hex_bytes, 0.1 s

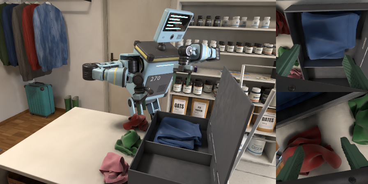R 43 509 1039, 14 99 -7, -42 0 -91, 67. L 286 343 1109, -9 97 -23, 85 -5 -52, 79. Base. Camera 1467, 1 35 94, 100 -4 0

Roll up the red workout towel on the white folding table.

8037AF8737FF80E7B0636800800800800800800478800800800
